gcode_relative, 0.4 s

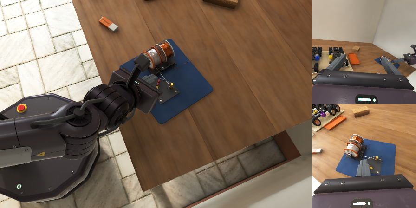R 521 -59 850, 52 54 -66, 72 -70 -1, 0. L 378 316 965, 94 -33 -7, -31 -94 14, 110. Base. Camera 459 -345 1403, 10 36 -93, 98 -17 4

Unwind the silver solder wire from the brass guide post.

T1 G91 G1 X38.8 Y28.4 Z2.9 A0.2 B0.0 C-3.6 S0.0
T2 G91 G1 X0.4 Y0.1 Z-0.2
